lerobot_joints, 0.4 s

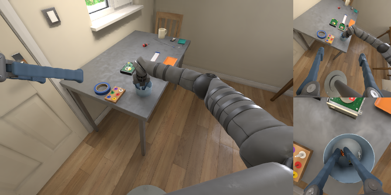R joints 71 17 -81 60 -144 85 22, 718 -126 20, 29 -1 -96, -4 -100 0, 11. L joints 75 55 -29 144 -128 112 25, 405 149 421, 58 -47 -66, -45 -87 22, 124. Camera 97 -18 625, 65 -16 -74, -23 -97 0
{"right_j1.pos": 71.2, "right_j2.pos": 17.4, "right_j3.pos": -81.3, "right_j4.pos": 59.9, "right_j5.pos": -144.2, "right_j6.pos": 85.0, "right_j7.pos": 22.2, "right_grip.pos": 9, "left_j1.pos": 75.1, "left_j2.pos": 55.0, "left_j3.pos": -29.4, "left_j4.pos": 143.5, "left_j5.pos": -127.5, "left_j6.pos": 111.9, "left_j7.pos": 24.7, "left_grip.pos": 100}

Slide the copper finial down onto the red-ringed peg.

{"right_j1.pos": 71.0, "right_j2.pos": 17.3, "right_j3.pos": -81.3, "right_j4.pos": 59.7, "right_j5.pos": -144.2, "right_j6.pos": 84.8, "right_j7.pos": 22.1, "right_grip.pos": 7, "left_j1.pos": 75.1, "left_j2.pos": 55.0, "left_j3.pos": -29.5, "left_j4.pos": 143.5, "left_j5.pos": -127.5, "left_j6.pos": 111.9, "left_j7.pos": 24.6, "left_grip.pos": 100}
